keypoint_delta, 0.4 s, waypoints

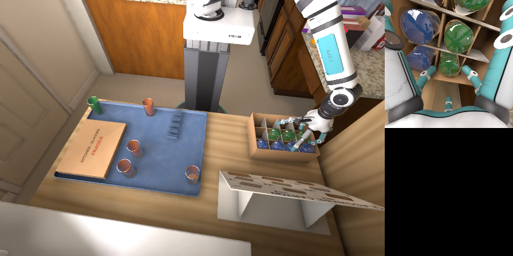R 513 659 417, -1 100 0, 71 0 70, 158, tips 0 -118 127, 111 -36 129, 24 32 150, -69 95 129, -38 -12 150. Base. Camera 1552, 1 83 56, 100 -2 0

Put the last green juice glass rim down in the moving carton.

R450470510481500522519500478t500500500i500500500m497496497r500500499l504501497 B500500500
